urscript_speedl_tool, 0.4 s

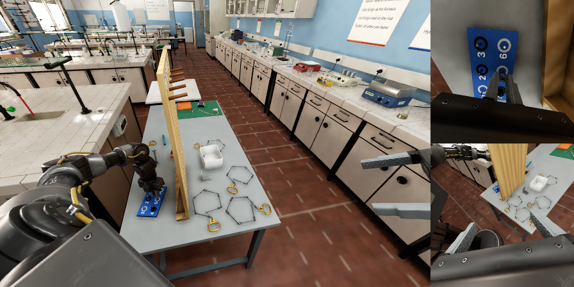R 312 261 208, -72 59 37, 45 -1 89, 110. L -309 734 515, 0 100 0, 98 0 -21, 15. Base. Camera 789, 0 61 79, 100 0 0

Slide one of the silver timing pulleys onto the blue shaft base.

speedl(in_tool([0.000, 0.000, 0.000, 0.00, 0.00, 0.00]), a=5) # right
rq_move(0) # right
speedl(in_tool([0.000, 0.000, 0.020, 0.00, 0.00, 0.00]), a=5) # left
rq_move(255) # left
set_base([0.000, 0.000, 0.000])
